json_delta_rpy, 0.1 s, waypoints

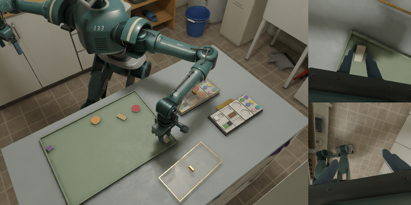R 310 -367 170, 0 0 -100, 0 -100 0, 110. L 332 499 37, 0 0 -100, 96 -28 0, 32. Base. Camera 812 702 958, -54 -28 -79, -47 88 0

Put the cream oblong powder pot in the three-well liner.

{"right": {"position": {"x": 0.1, "y": 0.2, "z": 0.4}}, "left": {"position": {"x": -0.7, "y": -0.4, "z": -7.8}, "rotation": {"roll": -0.3, "pitch": -0.2, "yaw": -0.5}}, "base": {"forward": -0.1, "left": 0.0, "turn_left": 0.0}}
